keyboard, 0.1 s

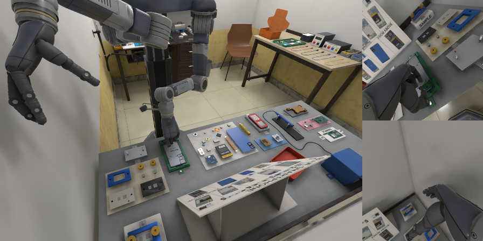R -217 183 261, 54 82 -21, -55 15 -82, 96, tips 15 -12 123, 21 106 124, 4 106 125, -13 107 122, -28 104 102. L -65 629 527, -5 99 12, -28 -13 95, 12, tips 17 -28 106, 18 -65 108, 6 -43 73, -10 -42 63, -21 -39 58. Base. Camera 654, 0 68 73, 100 -1 0

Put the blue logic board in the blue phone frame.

L> r1 little 0 0 1
